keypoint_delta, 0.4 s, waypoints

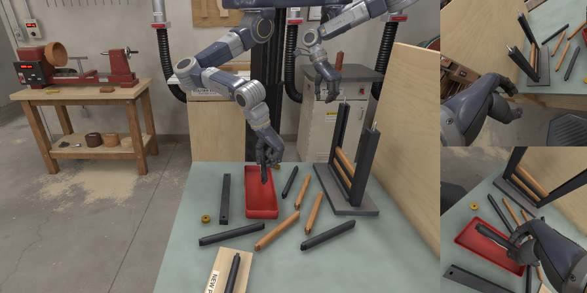R 129 450 734, -28 96 2, 96 28 -6, 12, tips 14 33 125, 24 60 125, 5 59 126, -10 43 55, -22 42 51. L 401 330 1012, 0 100 1, -49 -1 87, 33, tips 15 -23 124, 23 -71 125, 6 -70 125, -10 -41 66, -22 -39 59. Base. Camera 578, -1 47 88, 100 3 0

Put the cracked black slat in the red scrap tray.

R477562498504501500482496502t502523492i498490496m500489495r500500500l500500500 L500500500498500504502500496t500500500i500500500m500500500r500500499l500500500 B500500500
